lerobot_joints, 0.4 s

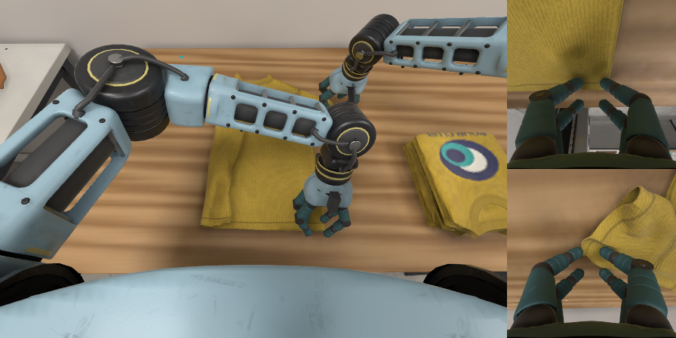R joints 106 38 -125 86 -87 55 139, 591 -232 21, 27 -1 -96, 5 100 0, 22, tips 18 -19 131, 19 19 130, -19 19 131, -19 -19 131. L joints 87 -10 -101 87 -67 78 0, 235 -134 23, -41 2 -91, -5 -100 0, 22, tips 18 19 131, 19 -19 131, -19 -19 131, -19 19 131. Torso joints 612. Base. Head 0 62. Camera 117 -1 493, 47 0 -88, 0 -100 0
{"right_j1.pos": 106.1, "right_j2.pos": 38.4, "right_j3.pos": -125.5, "right_j4.pos": 85.6, "right_j5.pos": -87.4, "right_j6.pos": 55.2, "right_j7.pos": 139.2, "right_grip.pos": 20, "right_thumb_x.pos": 18.2, "right_thumb_y.pos": -19.3, "right_thumb_z.pos": 130.9, "right_index_x.pos": 18.6, "right_index_y.pos": 18.8, "right_index_z.pos": 130.5, "right_middle_x.pos": -18.6, "right_middle_y.pos": 19.4, "right_middle_z.pos": 130.9, "right_ring_x.pos": -18.6, "right_ring_y.pos": -19.3, "right_ring_z.pos": 130.9, "left_j1.pos": 87.5, "left_j2.pos": -10.0, "left_j3.pos": -101.2, "left_j4.pos": 87.1, "left_j5.pos": -67.2, "left_j6.pos": 78.3, "left_j7.pos": -0.4, "left_grip.pos": 20, "left_thumb_x.pos": 18.4, "left_thumb_y.pos": 19.2, "left_thumb_z.pos": 131.0, "left_index_x.pos": 18.6, "left_index_y.pos": -19.3, "left_index_z.pos": 130.7, "left_middle_x.pos": -18.6, "left_middle_y.pos": -19.2, "left_middle_z.pos": 130.9, "left_ring_x.pos": -18.6, "left_ring_y.pos": 19.3, "left_ring_z.pos": 131.0, "t1.pos": 612.3, "forward.pos": 0.0, "left.pos": 0.0, "turn_left.pos": 0.0, "pan.pos": 0.1, "tilt.pos": 62.0}

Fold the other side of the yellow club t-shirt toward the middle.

{"right_j1.pos": 105.6, "right_j2.pos": 37.9, "right_j3.pos": -125.4, "right_j4.pos": 85.0, "right_j5.pos": -87.4, "right_j6.pos": 55.0, "right_j7.pos": 139.1, "right_grip.pos": 11, "right_thumb_x.pos": 18.2, "right_thumb_y.pos": -14.3, "right_thumb_z.pos": 130.9, "right_index_x.pos": 18.6, "right_index_y.pos": 14.7, "right_index_z.pos": 131.4, "right_middle_x.pos": -18.6, "right_middle_y.pos": 14.4, "right_middle_z.pos": 130.9, "right_ring_x.pos": -18.6, "right_ring_y.pos": -15.3, "right_ring_z.pos": 130.9, "left_j1.pos": 87.3, "left_j2.pos": -9.9, "left_j3.pos": -101.4, "left_j4.pos": 87.1, "left_j5.pos": -67.3, "left_j6.pos": 78.2, "left_j7.pos": -0.6, "left_grip.pos": 12, "left_thumb_x.pos": 18.3, "left_thumb_y.pos": 14.2, "left_thumb_z.pos": 131.0, "left_index_x.pos": 18.6, "left_index_y.pos": -15.2, "left_index_z.pos": 130.6, "left_middle_x.pos": -18.6, "left_middle_y.pos": -14.2, "left_middle_z.pos": 131.0, "left_ring_x.pos": -18.6, "left_ring_y.pos": 14.3, "left_ring_z.pos": 131.0, "t1.pos": 611.9, "forward.pos": -0.1, "left.pos": 0.0, "turn_left.pos": 0.0, "pan.pos": 0.1, "tilt.pos": 62.0}
